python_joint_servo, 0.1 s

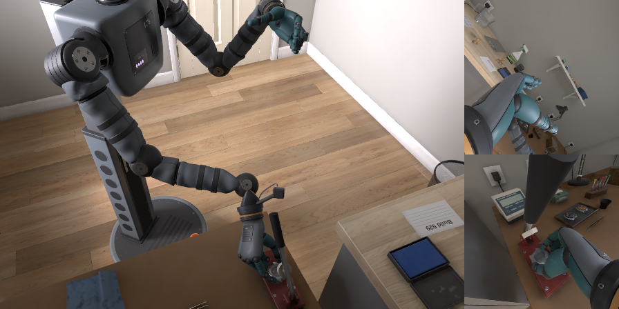R joints 30 6 -23 56 142 70 -40, 589 -258 35, 67 -6 -74, -10 -100 0, 21, tips 16 22 124, 15 70 126, 6 45 63, -10 43 56, -22 42 51. L joints 29 15 15 117 88 -76 64, 429 87 471, -14 -98 14, -99 14 1, 96, tips 15 12 123, 21 -106 124, 4 -106 125, -13 -107 122, -28 -104 102. Torso joints 784. Camera 650 -680 874, -27 64 -72, 92 39 0
right.servo_j([0.530, 0.098, -0.401, 0.982, 2.484, 1.213, -0.705])
right.gripper.move(0.021)
right.move_thumb(0.016, 0.022, 0.124)
right.move_index(0.015, 0.070, 0.126)
right.move_middle(0.006, 0.045, 0.063)
right.move_ring(-0.010, 0.043, 0.056)
right.move_little(-0.022, 0.042, 0.051)
left.servo_j([0.500, 0.255, 0.255, 2.050, 1.532, -1.318, 1.124])
left.gripper.move(0.096)
left.move_thumb(0.015, 0.012, 0.123)
left.move_index(0.021, -0.106, 0.124)
left.move_middle(0.004, -0.106, 0.125)
left.move_ring(-0.013, -0.107, 0.122)
left.move_little(-0.028, -0.104, 0.102)
torso.move(0.784)

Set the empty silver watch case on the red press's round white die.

right.servo_j([0.525, 0.100, -0.398, 0.999, 2.487, 1.222, -0.714])
right.gripper.move(0.022)
right.move_index(0.015, 0.072, 0.126)
right.move_middle(0.006, 0.045, 0.064)
right.move_ring(-0.010, 0.042, 0.056)
right.move_little(-0.021, 0.042, 0.051)
